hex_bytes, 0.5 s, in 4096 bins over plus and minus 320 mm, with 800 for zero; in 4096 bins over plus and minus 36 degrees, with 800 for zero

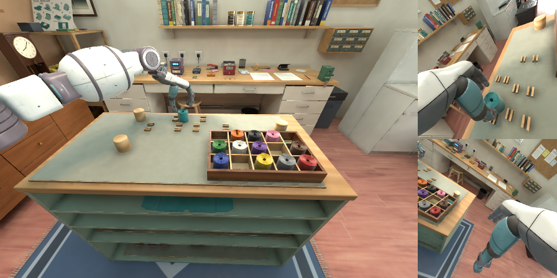R 579 94 209, 0 100 0, 7 0 100, 119, tips 21 -14 152, 30 130 154, 6 130 155. L -130 334 702, 2 100 2, -73 3 -68, 68, tips 21 -14 154, 30 -102 155, 5 -103 154. Base. Head 4 38. Camera 431, 0 61 79, 100 0 0

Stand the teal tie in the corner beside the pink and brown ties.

8008008008008008000008008008008008008008008008008058038A180080080085B8017DB80080082F80080082E801800800800800800
